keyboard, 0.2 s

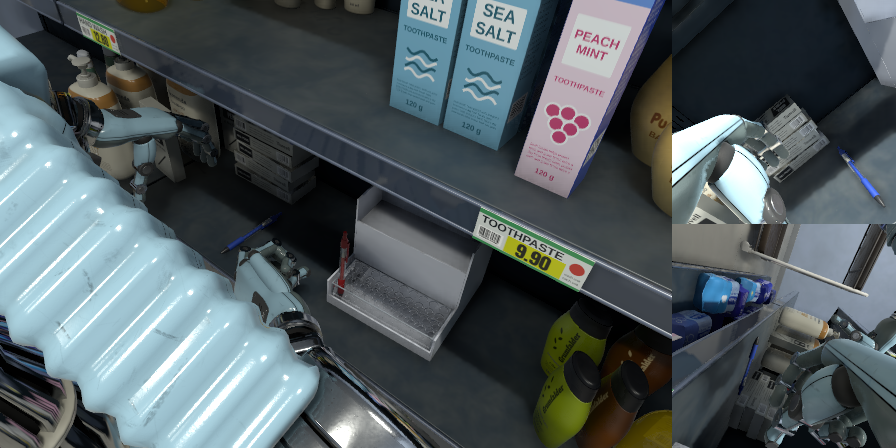R -54 544 492, 54 33 77, -82 -1 58, 23, tips 16 69 128, 26 109 127, 7 109 127, -10 63 72, -21 60 63. L -243 485 633, 0 100 0, -64 0 -77, 108, tips 16 -23 126, 25 -155 127, 6 -155 127, -11 -156 122, -28 -156 103. Camera 1041, 2 68 73, 100 -3 0

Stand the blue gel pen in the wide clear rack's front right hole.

R> a19 f5 w18 k7 e2 j4 x1 L> a5 w6
